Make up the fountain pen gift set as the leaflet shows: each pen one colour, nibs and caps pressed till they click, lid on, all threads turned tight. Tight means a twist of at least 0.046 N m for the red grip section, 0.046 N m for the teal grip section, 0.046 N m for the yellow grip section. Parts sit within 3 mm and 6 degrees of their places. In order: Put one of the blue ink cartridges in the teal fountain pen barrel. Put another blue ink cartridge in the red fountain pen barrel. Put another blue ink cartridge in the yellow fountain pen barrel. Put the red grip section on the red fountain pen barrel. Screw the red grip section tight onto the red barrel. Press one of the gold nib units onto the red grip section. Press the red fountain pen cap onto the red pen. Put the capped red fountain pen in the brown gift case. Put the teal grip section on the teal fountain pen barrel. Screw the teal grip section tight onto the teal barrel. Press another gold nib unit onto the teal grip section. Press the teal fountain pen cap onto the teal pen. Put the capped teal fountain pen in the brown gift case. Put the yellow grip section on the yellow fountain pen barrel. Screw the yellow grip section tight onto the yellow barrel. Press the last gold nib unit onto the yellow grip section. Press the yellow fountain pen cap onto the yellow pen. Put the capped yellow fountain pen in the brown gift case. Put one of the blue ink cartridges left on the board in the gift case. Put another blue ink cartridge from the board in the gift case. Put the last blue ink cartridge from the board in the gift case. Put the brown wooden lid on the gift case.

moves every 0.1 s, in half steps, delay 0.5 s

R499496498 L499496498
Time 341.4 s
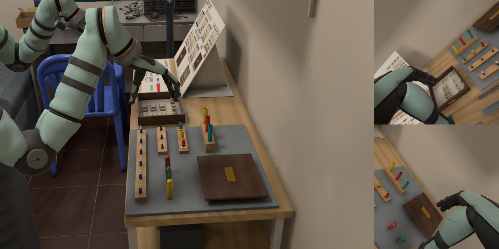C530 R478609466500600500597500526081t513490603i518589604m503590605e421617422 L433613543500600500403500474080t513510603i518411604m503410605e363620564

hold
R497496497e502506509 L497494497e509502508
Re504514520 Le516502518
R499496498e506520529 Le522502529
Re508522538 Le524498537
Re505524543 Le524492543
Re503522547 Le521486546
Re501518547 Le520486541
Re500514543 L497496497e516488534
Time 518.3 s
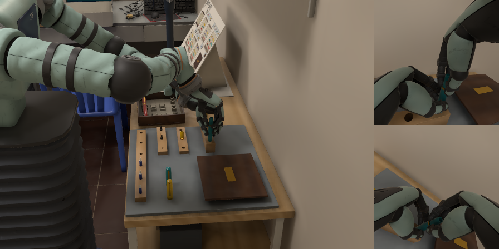C530 R513647505500600502593501463004t510532604i520549605m504548605e468585445 L513654506507557418400500491006t512470605i521452606m506451605e434623592

R499496498500498500500t504507498i499496499m500497499 Lt502492498i498506498m500505498
R499496498500492500500t499500500i500500501m500500501 Lt500501500i499500500m501500500
R497496500500490500500t500499500i500501500m500501500 L497496503i499499500m500499500
Rt500499500i500502500m500502500 Lt500502500i500498500m500498500
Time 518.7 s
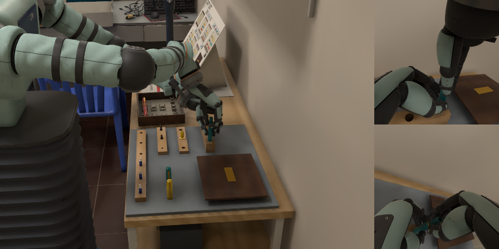C530 R513646505500600501580501440003t509533604i520549605m504547605e468585450 L513654506507557418400500491006t512470604i521452606m505450605e434623592

R497498497500476500500t501499499i500502499m500502499 Lt500502500i500498500m499498500
R497498497500436500500t501498500i500503500m500503500 Lt500502500i500497500m500497500
R497498497501408502500t502493500i500506500m500505500e493504421 L497496497t500504500i500493499m500496500
R497496497501398502500t503494500 Li499496499m500498500
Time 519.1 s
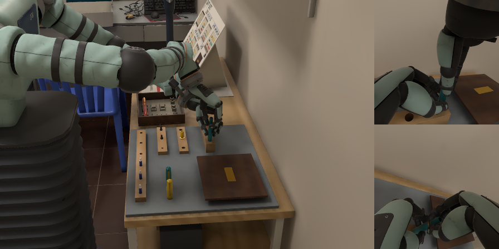C530 R513646505500600500583500444005t508531604i520549606m504548606e468585449 L513654506507557418400500491008t512471605i521451607m506450606e434623592

R497496497500396500500t503495500i500503500m501503500 Lt501502500
R497498500500396500500i500499500m501502500 Li499500500
R497498500501396502500i500499500 Li500501500
R499498498503400503500
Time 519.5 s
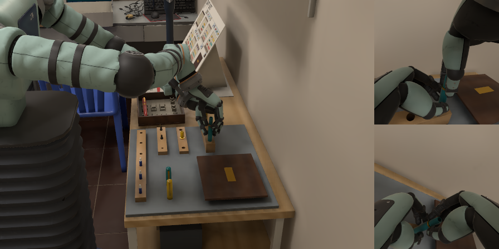C530 R513646505499600500597501474010t509529604i520552605m504551605e467586438 L513654506507557418400500491013t512473605i521448607m505447606e434624592

R500496500503402500500
R502494499503402500500
R501494502503402500500
R498496504503400503500
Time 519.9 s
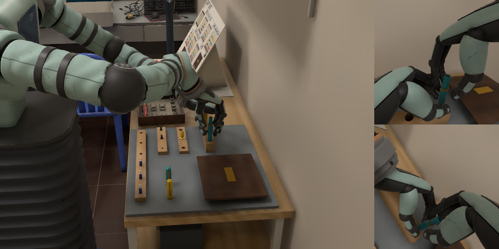C530 R512647505499600498586502551019t512524604i520556605m505555605e464585425 L513654506508557418400500491018t512476605i520444606m505445606e434624592

R497496503503398503500
R497496503501396502500
R497496503500412500500
R494496502500454500500
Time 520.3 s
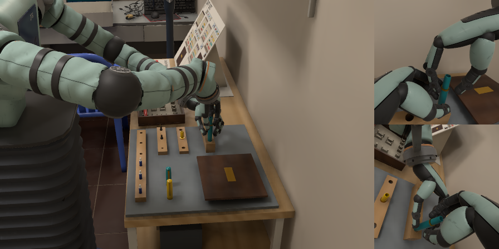C530 R513647504500600498528502596019t512523604i520555605m505555605e464589427 L513654506508557418400500491018t513476605i520445606m505445606e434624592

hold
hold
hold
hold
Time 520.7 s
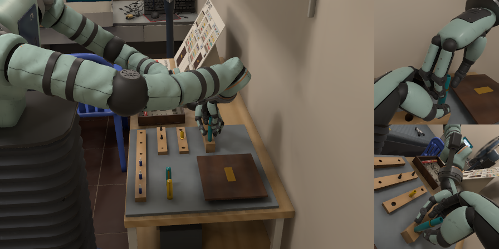C530 R513646504500600500453500588019t512523604i520555605m505555605e467592448 L513654506508557418400500491018t513476605i520445606m505445606e434624592

R498496501i500499500m500499500 L500498500t500498500i500503500m500503500
R501496502500502500500t500504500i500495500m500495500 Lt500494500i500506500m500506500
R498498501500506500500 Li500506500
R496498501500516500500i500495500m500495500 Lt500495500i500507500m500506500
